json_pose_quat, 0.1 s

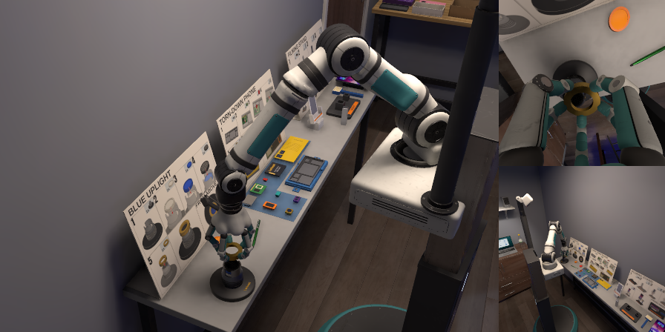R 405 424 117, 1 1 -100, -89 -46 -1, 52, tips 0 -35 146, 32 -10 146, 21 28 146, -20 27 145, -32 -11 146. Base. Camera -221 1293 1166, 44 -68 -58, -84 -54 0
{"arm": {"position": [0.405, 0.424, 0.117], "rotation": [0.005, -0.855, 0.519, -0.002], "gripper": 0.052, "thumb": [0.000, -0.035, 0.146], "index": [0.032, -0.010, 0.146], "middle": [0.021, 0.028, 0.146], "ring": [-0.020, 0.027, 0.145], "little": [-0.032, -0.011, 0.146]}, "base": [0.000, 0.000, 0.000]}

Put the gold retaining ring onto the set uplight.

{"arm": {"position": [0.393, 0.443, 0.111], "rotation": [0.000, -0.864, 0.504, 0.000], "gripper": 0.037, "thumb": [0.000, -0.026, 0.144], "index": [0.023, -0.007, 0.143], "middle": [0.015, 0.016, 0.141], "ring": [-0.015, 0.018, 0.143], "little": [-0.025, -0.007, 0.143]}}
